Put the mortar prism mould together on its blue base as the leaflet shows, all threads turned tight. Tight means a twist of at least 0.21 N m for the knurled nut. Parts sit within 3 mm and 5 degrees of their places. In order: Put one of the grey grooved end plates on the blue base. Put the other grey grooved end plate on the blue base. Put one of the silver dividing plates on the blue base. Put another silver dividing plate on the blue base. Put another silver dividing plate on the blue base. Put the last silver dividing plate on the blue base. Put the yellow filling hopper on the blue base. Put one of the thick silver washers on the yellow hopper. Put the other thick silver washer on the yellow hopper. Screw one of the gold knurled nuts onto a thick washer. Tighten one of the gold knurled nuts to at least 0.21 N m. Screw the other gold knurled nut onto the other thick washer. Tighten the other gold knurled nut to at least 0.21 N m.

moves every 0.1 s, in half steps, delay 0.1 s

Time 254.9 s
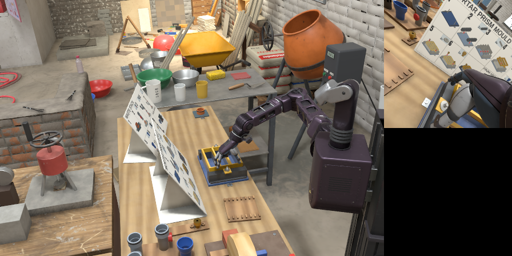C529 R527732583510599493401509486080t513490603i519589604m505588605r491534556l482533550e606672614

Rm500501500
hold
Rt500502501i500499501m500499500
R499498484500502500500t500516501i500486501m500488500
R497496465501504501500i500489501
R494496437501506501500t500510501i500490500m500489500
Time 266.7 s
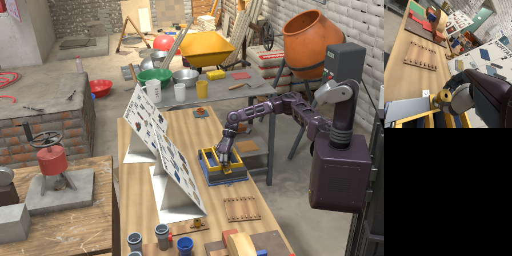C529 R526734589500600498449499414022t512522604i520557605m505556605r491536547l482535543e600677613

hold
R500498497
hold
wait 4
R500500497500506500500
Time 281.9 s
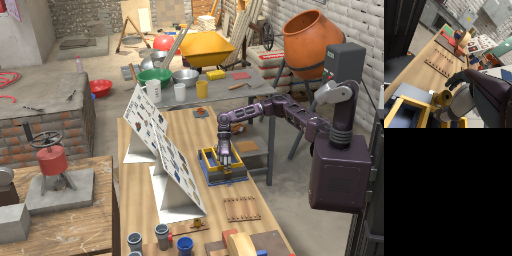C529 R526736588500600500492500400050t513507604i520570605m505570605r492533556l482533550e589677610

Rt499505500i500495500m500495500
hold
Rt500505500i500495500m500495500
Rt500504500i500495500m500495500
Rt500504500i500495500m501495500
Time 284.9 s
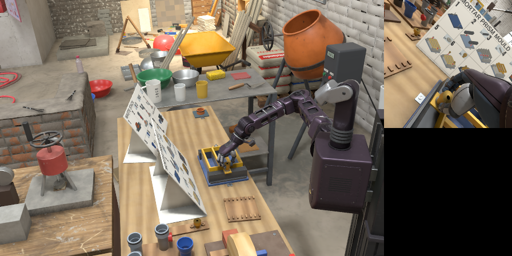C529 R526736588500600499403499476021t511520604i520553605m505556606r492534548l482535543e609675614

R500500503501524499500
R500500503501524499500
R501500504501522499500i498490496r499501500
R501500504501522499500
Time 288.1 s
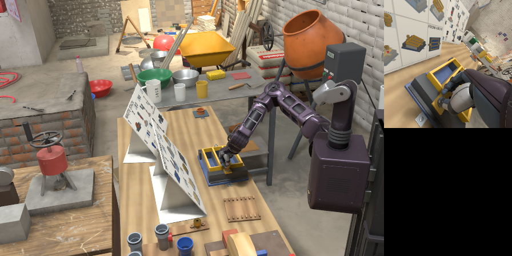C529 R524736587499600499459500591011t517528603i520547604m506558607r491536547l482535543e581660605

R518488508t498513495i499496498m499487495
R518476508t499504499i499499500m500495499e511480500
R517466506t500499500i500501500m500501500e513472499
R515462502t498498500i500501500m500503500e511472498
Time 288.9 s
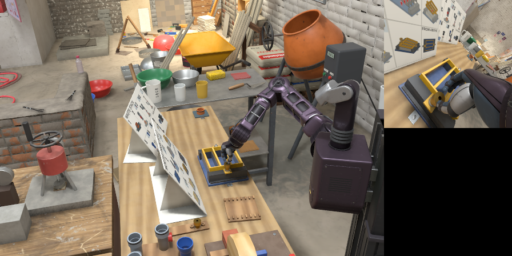C529 R526730589500600500461500592031t516518604i521559605m506566606r491535548l482535544e583655605

Rt497495500i499505500r500499502l500499503
Rr500500502
Ri500501500l500500501
Ri500501500
Rr500500502l501500501
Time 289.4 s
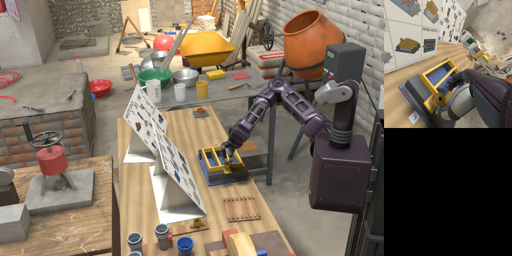C529 R526729589501600500461500592044t513511604i520567605m506568606r491534553l482533548e583655604

R500506497l501500501
R500520497501496501500l500500501
R500530497r500500501l500500501
R500532497l500500501
R500522497r500499501
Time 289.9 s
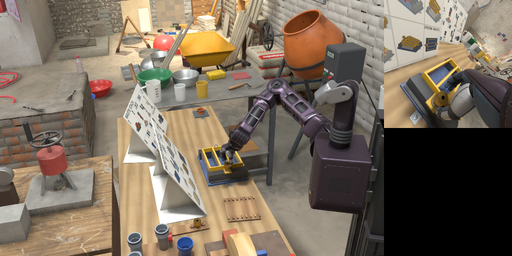C529 R526734588500600500460500591044t513511604i520568605m506568606r491534555l482533549e581658605

R500510497
hold
hold
R500500500500492500500t500505500i500495500m500494500
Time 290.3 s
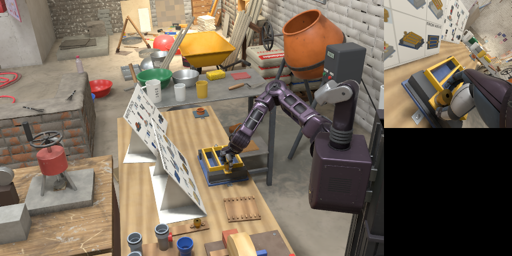C529 R526736588500600500460500591044t513511604i520568605m506568606r491534556l482533550e581659604

R500500500500478500500
R500500500500448500500
R500500497497418500500t500506500i500497500m499497499r500500499e586544540
R502498496499400501500t500501500i500499500m499500500r500501500e610572545
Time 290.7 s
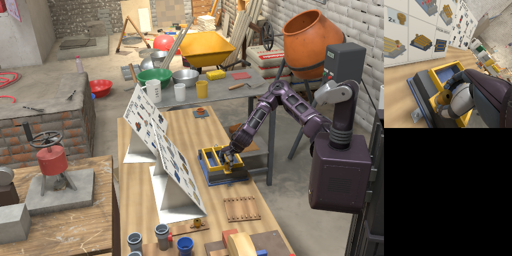C529 R526736588500600500439500579034t513516604i520563605m506562605r491533556l482533550e585660607

R503498500499398501500t500507499i500496499m500496499r500500499e609576535
R503498500501398501500t500499500i500501500m500501500r500500501e588556519
R500498500501404501500i500501500
R497496500500436503500
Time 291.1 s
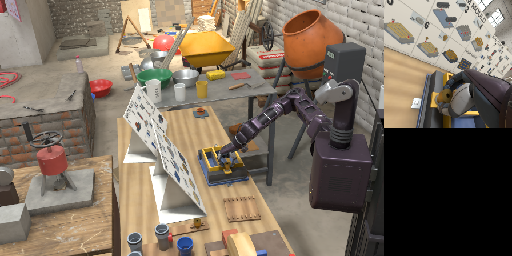C529 R526736588501600500401501513031t513518604i520562605m505562605r491534556l482533550e607673614

hold
hold
R500500497r500500499
hold
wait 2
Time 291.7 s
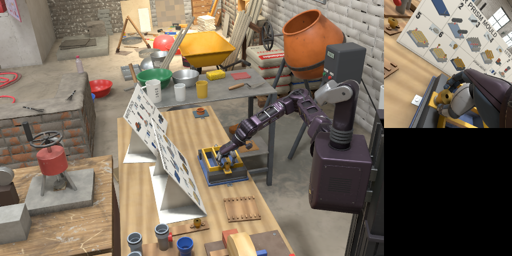C529 R526736589500600500400500501032t513517604i520562605m505562605r491534555l482533550e609673614

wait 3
Rt500504500i500496500m500496500
hold
Rt500504500i500496500m500495500
Rt500499500i500496500m500495500
Ri500496500m500496500
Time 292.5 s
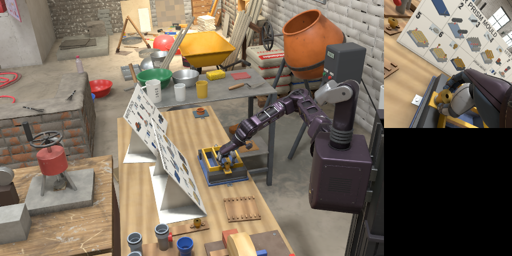C529 R526736589500600500400500501027t513519604i520558605m505558605r491534555l482533550e609673614

Rt500502500i499500500m501500500
Rt501514497i499497499m500497498r500500499l500500499
Rt502524493i499492497m500492496r500500497l501500498
Rt503529490i499487496m499488495
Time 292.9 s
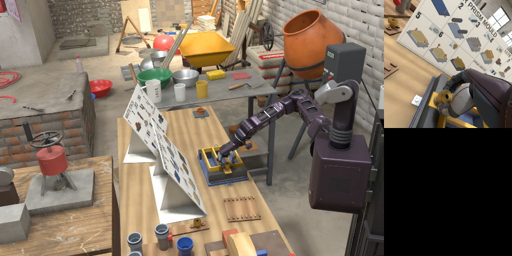C529 R526736589500600500400500501025t513519604i519557605m505557605r491534555l482533549e608673614

R500500497500510500500t503527490l501500498
R500498497500522500500t503527490i498487496m499487495r500500498l500500498
R499498499500530500500i498487496r500500498
R499500499500530500500r500500498l500500498
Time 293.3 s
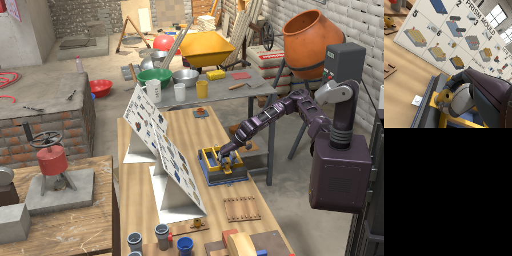C529 R526736588500600500400500508022t512521604i520556605m505556605r492534552l482533547e608674614

R499500499500530500500
R500500500501530499500t506527490r500500498l500501498
R500500500501530499500
R500498500500530500500
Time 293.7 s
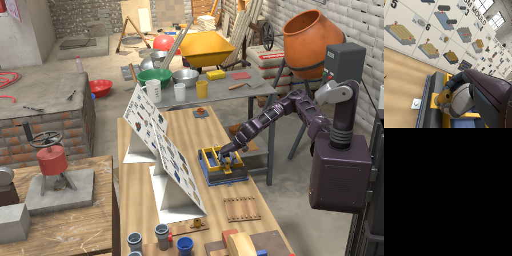C529 R526736588500600499404500529021t509522604i520555605m504556605r492533550l482533545e605674614

R500498500501530501500t509526490r500501499l500501499
R500500500501530501500
R500500500501530499500t512527490r500501499l500501499
R501498501501530499500
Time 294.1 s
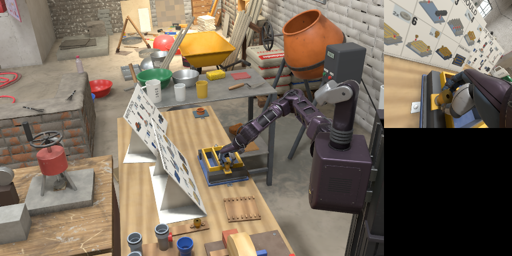C529 R526736588499600500412499547020t506522603i521554605m504556605r492534548l482535543e602674613

R501498501500524500500t515526490m500486494r500501499
R501500501500516500500
R501500501500512500500t516527490r500501499
R501500499499512499500
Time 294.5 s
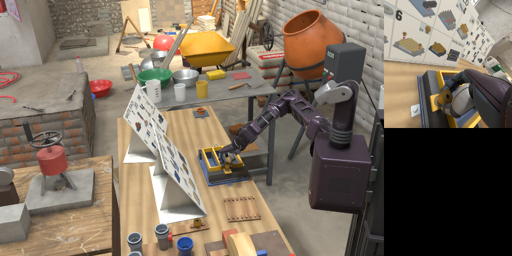C529 R526736589499600500420499560021t507522604i521555605m505556605r492535547l481535543e599673613

R499498496500510497500i497486495m500489495
R499498496501510499500
Rt514527489m500490496
hold
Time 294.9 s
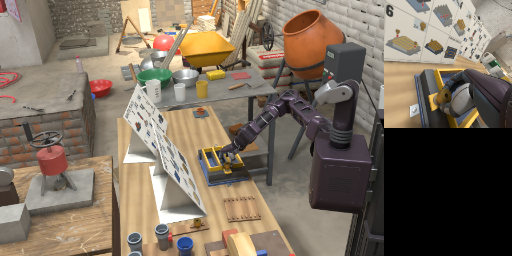C529 R526736589500600500425500566020t509522604i521556605m505554604r492536547l481535543e597673612

hold
R497500494500512500500t516527489i497485495e486492497
R497500494500522500500
R497500494500528500500
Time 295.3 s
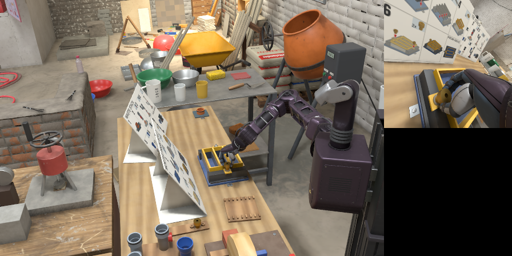C529 R526736589500600500426499568020t509522604i521556605m506554604r492536547l481535543e596673612

R497500494499528499500
R497500494499528499500e467476487
R497500494500526500500e464460484
R496498493500520500500e469462485
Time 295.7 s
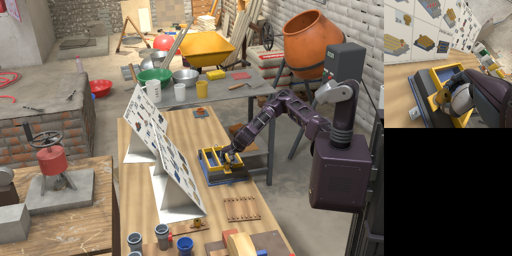C529 R527736589500600500442500582019t508523603i520556605m506553604r492536547l481535543e589668610

R493498493500514500500e481476491
R493498493500510500500t517526489i497483494e485484492
R493498493500510500500e485484492
R492498491500510500500e485486492
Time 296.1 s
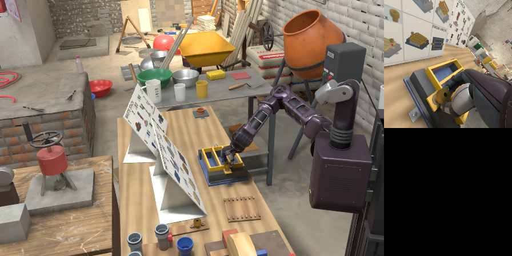C529 R527736589500600500449500586018t508524603i520556605m505552604r492536547l481535543e587665608

R492498491500512500500e485484492
R492498491499516501500e479478486
R493498493499522501500e471472480
R493498493500526500500e465472477
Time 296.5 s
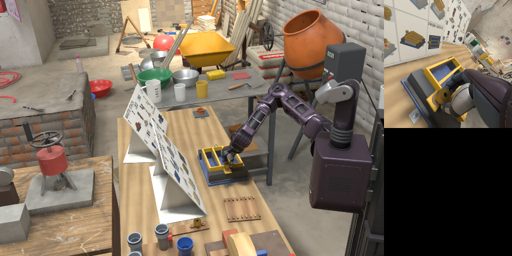C529 R527736589500600500458500591017t507524603i519556605m505552603r492536547l481535543e582661606

R490498493500526500500e470472479
R488498492500518500500m499494498e477484484
Re489490491
Rt508522492i500487496m500494497
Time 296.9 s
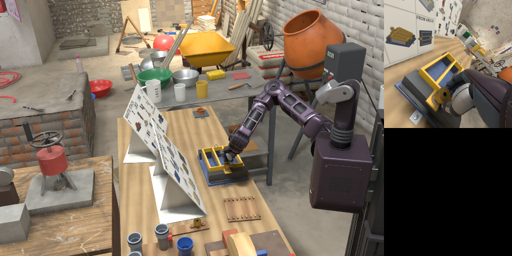C529 R528736589500600500471500596014t507526603i518556605m505550603r492536547l481535543e578658603

hold
hold
R497500497500500500500t510524491i498483495m500492497
hold
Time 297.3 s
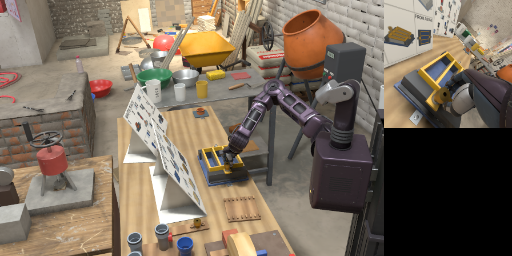C529 R527736589500600501473500596012t505527602i520556605m505549603r492536547l481535543e578657602

hold
R493500495t511522491i497482493
R499500499500500500500
hold
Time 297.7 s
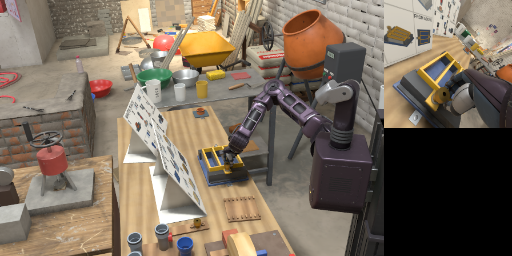C529 R528736590500600501473499596009t505529602i520555605m505546602r492536547l481535543e578657603

hold
hold
hold
R499500499500500500500t512522491m500497499
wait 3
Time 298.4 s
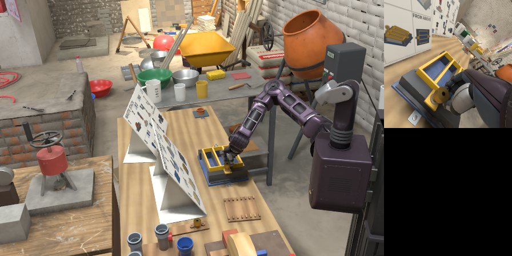C529 R528736590500600501474499596007t507529602i520554605m505543602r492536547l481535543e579658603

Rt510520492i498484495m500499500
Rt505509497i499493498
Rt500499500i500501500m500501500
Rt500497500i499503500m500503500
Rt500496500i500504500m500505500
Rt503490501i500509500m500515502r500499502l500500501
Rt506489502i500506500m500518503r500499505l501498504
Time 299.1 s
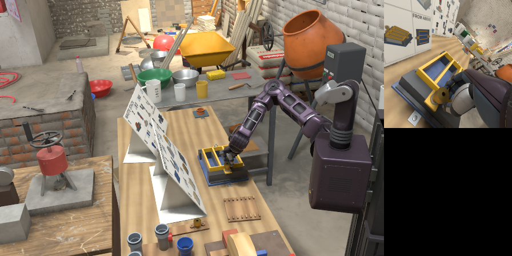C529 R528736590500600501474499596013t505526602i520557605m505546602r492536547l481535543e579658603

Rt508490501i500502500m500512502r500499504l500499503
Rt505497501l500499504
Rt501500500m500500501r500500502
Rt500502500m500500501
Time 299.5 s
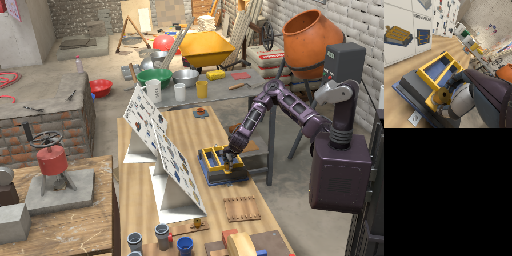C529 R528737590500600501473499596035t513515604i520562605m505562604r492534551l482534546e579658603

Rr500500502l500500501
Rr500500502l500500501
hold
Rr500500502l501499501
Rl501499501
R497498494500496500500
R483494488497488500500
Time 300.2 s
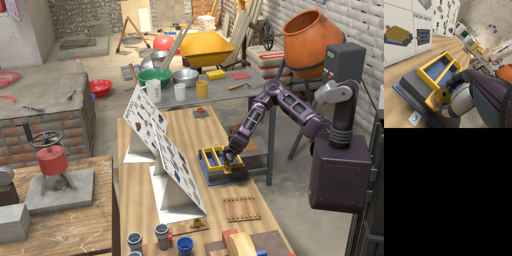C529 R528737590500600501473499596033t513516604i520562605m505562605r492534555l482533550e579658603

R474492483496470501500
R479494486496436501500
R492498491497404500500e587540547
R502498496499386501500e617570556
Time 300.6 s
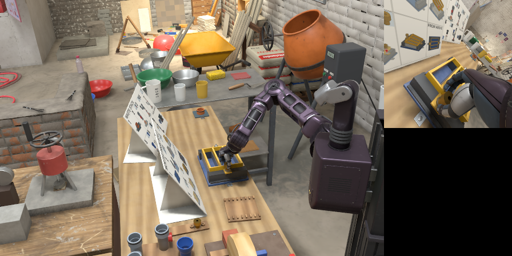C529 R524736587500600499445501584033t513516604i520562605m505562605r492534555l482533550e586660607

R504500499499384501500e620580547
R501498499501388501500e598564529
R500498500501398501500
R497498500500434503500
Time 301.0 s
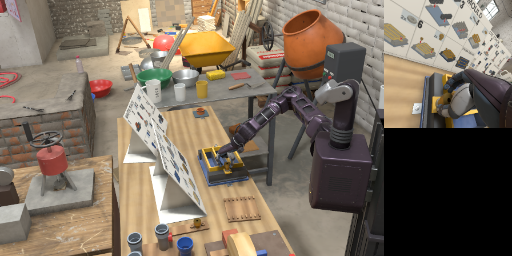C529 R524736587502600499405502530033t513516604i520562605m505562605r492534555l482533550e602671613

Rt498501500
hold
R500500500500500500500t497503500
Rt497504500
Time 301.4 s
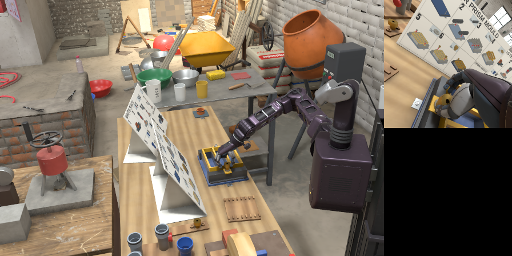C529 R524736587501600499400501501035t514514605i520562605m505562605r492534555l482533550e606672614

Rt498501500i500495500m500495500
hold
Ri500495500m500495500
Ri500495500m500495500
Ri500495500m500495500
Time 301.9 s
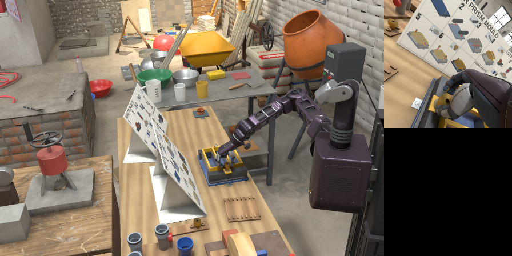C529 R524736587501600499400501501030t514513605i520557605m505557605r492534555l482533550e606672614

Ri500495500m500494500
Ri500495500m500494500
Ri500495500m500497500
Ri500494500m500500499
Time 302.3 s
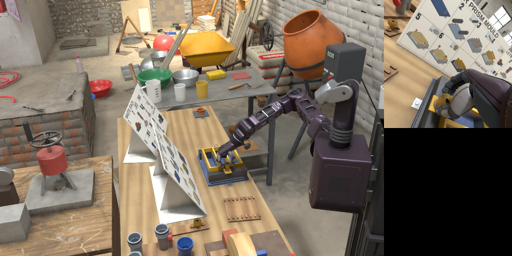C529 R524736587501600499400501501025t514513605i520551605m505552606r492534555l482533550e606672614

Ri500494500
Ri500494500
Rt500513498i498496498m500493498r500500499
Rt501522495i497492496m499489496r500500497l500500498
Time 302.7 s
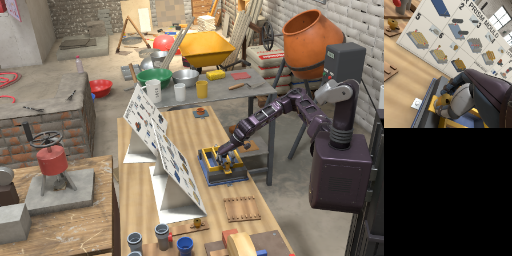C529 R524736587501600499400501501023t513513605i521546606m505552605r492534555l482533550e606672614

Rl501500498
R504500502500506500500t501523495i498491496l501500498
R510500507501516501500t501525493i498490495m500488494r500500498l501500498
R512502510501526501500t501527492i497488494m500486493r500500498l500500498e517518503
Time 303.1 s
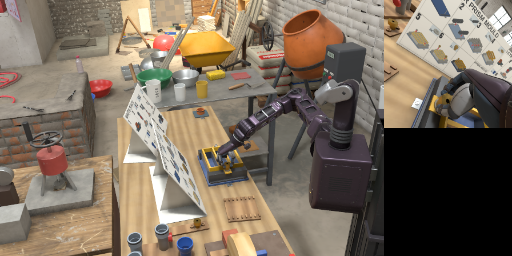C529 R524736587501600499400501502020t514516604i520546606m505551606r492534553l483533548e606672614

R511502509501530501500t501528491i496486493m499484492r500500498l500500498e506516500
R508502509500532500500t501526492i496484493m498482492r500500498l500500498
R507502507501532499500t503525492i497483492m499481491r500500498
R508502509501532499500r500500498l500501498
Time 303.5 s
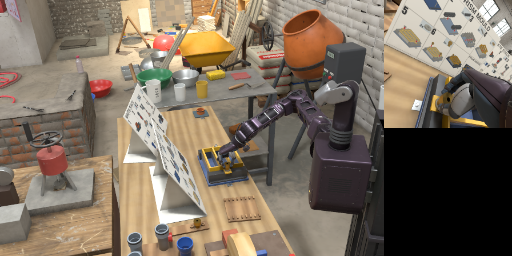C529 R525736587499600499402500520019t511518604i520548606m502554606r492534550l483533545e607674614

R507502507501532499500
R507502505501532499500
R507502505501532499500t505525492m501480490r499501499l500501499
R507502505501532499500
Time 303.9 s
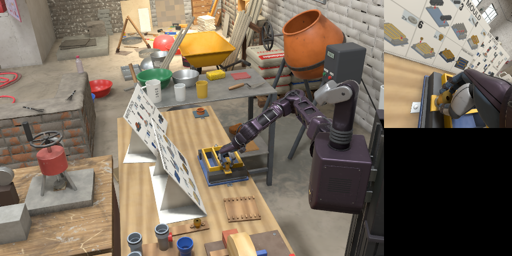C529 R525736588499600500408500539018t510519604i524546605m504554606r492534548l482534544e604674613

R507502505501532499500t508525492i492485492m502479489
R505500506501528499500
R507500505500522500500t511525492i492485492r500501499l500501500e486492497
R507500505500516500500e489486497
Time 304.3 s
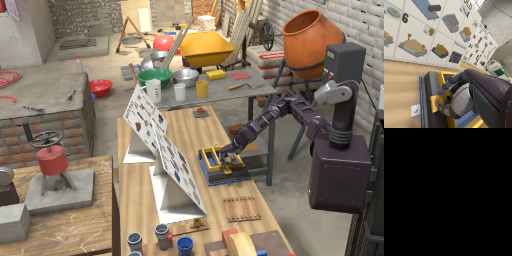C529 R525736588499600500417499556017t508519604i525545605m502554606r491535548l482535543e599674613

R508502506501514499500e494490500
R511502512500514497500t501523492i497488495m502481492r500501500
R517500512500514497500
Rt495514495i498488496m500480492
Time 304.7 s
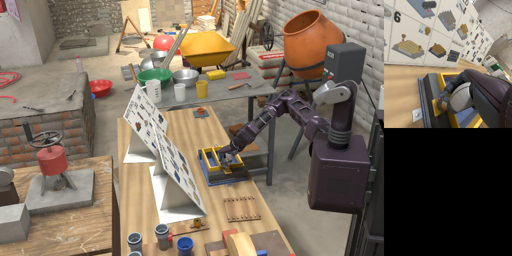C529 R523736587499600500422500563002t521533601i519542604m505553606r492536547l482535543e596672612

R517500509501508499500t495515494m498479491
Rt495516493i496486494m496478490
Rt495517492i495485493m494477490
R518502511500502497500
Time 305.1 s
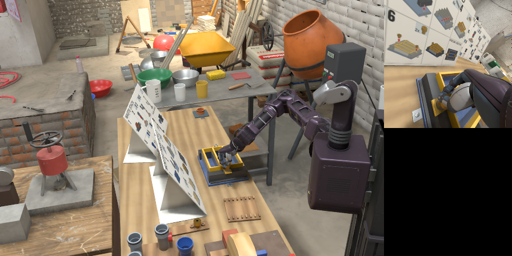C529 R523736587499600500425499566001t522534601i519541605m507553607r492536547l482535543e595672612

hold
hold
R517490509t496516493i495487494
R517478509t495508497i498496498m498486493r500499501l500500501
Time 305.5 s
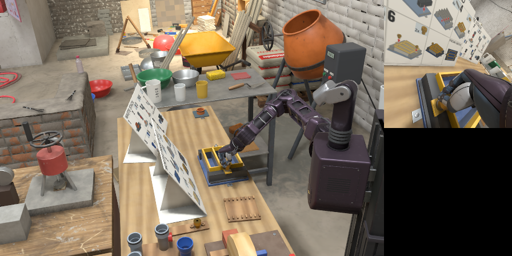C529 R524736587499600500424499565001t522533601i521540605m507553608r492536547l482535543e596672612

R517468509t492491502i501510501m499502496r500497503l501498504
R517460509t490479503i500523501m500514497r500498507
R517470506t489477503i498524499m500515497l500499503
Rm499512499r500500504
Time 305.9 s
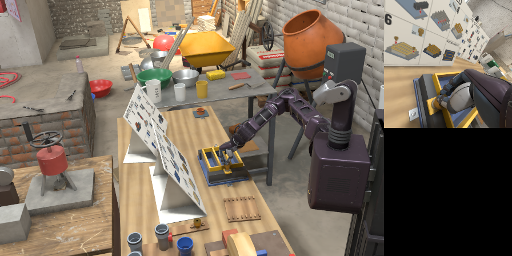C529 R526731589500600500425500566016t518525604i521551607m506557606r492534551l482534546e598671612

Rt498494500m499504500l500500501
Rt500499500i500502500r500500501l500500501
Rr500500501l500500501
Rl500500501
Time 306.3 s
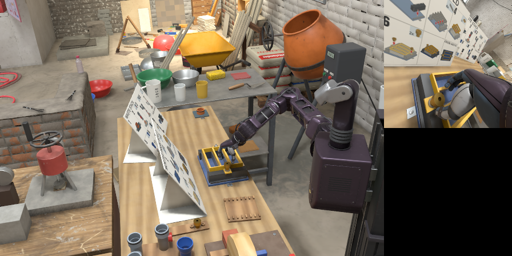C529 R526730589500600500425500566045t512511605i520568605m506568605r492534555l482534548e598671612

R500500497l500500501
hold
hold
Rl501499501
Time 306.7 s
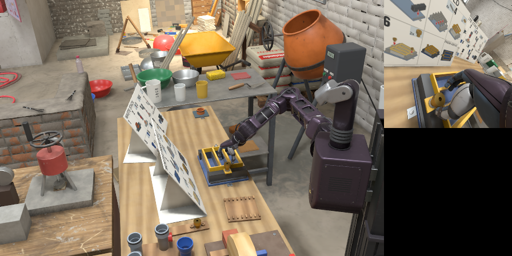C529 R526730589500600500425500566045t513511605i520568606m506568605r492534555l482534549e598671612

R500500497
R500512497500498500500
R500524494500496500500
R500530494
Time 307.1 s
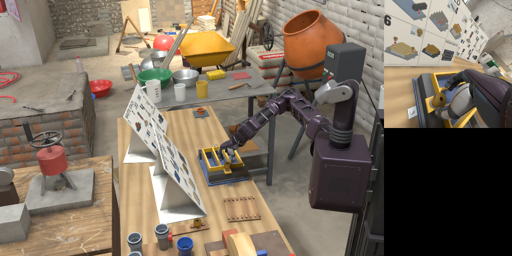C529 R526731589500600500425500566045t513511605i520568606m506568605r492534556l482533550e598671612

R502528496
R501516499
hold
hold
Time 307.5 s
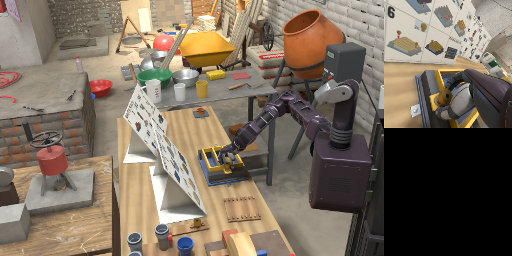C529 R526736588500600500424500565045t513511605i520568606m506568605r492534556l482533550e597673612

hold
R499500499500492500500t500505500i500495500m500495500
R499500499500480500500
R500500500500454500500t500501500i500498500m500498500
R501500499500428500500t500508499i500496499m499496499r500500499
